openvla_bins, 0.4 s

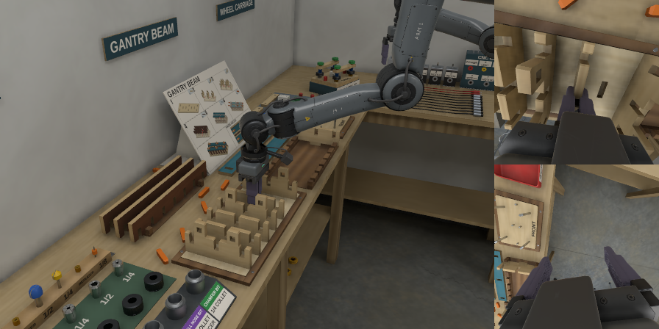R 559 -386 1665, 1 89 46, 100 -1 1, 94. L 20 92 1228, 1 89 46, 41 -42 81, 11. Base. Camera 1551, -1 -89 -46

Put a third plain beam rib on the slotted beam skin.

128 128 128 128 128 128 255 128 128 128 128 128 128 88 128 128 128
